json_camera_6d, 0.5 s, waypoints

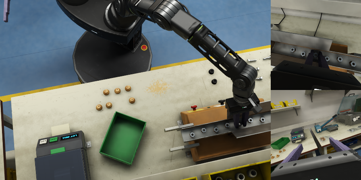R -623 -311 1222, -2 100 -5, -100 -2 -5, 110. L 421 135 1136, 20 69 70, -97 23 5, 20. Camera 1337, 1 -33 -94
{"right": {"position": [-0.623, -0.311, 1.222], "rotation": [0.052, -0.051, -0.997, -0.998, -0.022, -0.050], "gripper": 0.110}, "left": {"position": [0.421, 0.135, 1.136], "rotation": [0.122, 0.686, -0.717, -0.972, 0.229, 0.053], "gripper": 0.020}}

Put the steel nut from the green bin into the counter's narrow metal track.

{"right": {"position": [-0.623, -0.311, 1.222], "rotation": [0.051, -0.052, -0.997, -0.999, -0.022, -0.050], "gripper": 0.110}, "left": {"position": [0.421, 0.137, 1.141], "rotation": [0.131, 0.687, -0.715, -0.970, 0.237, 0.049], "gripper": 0.035}}
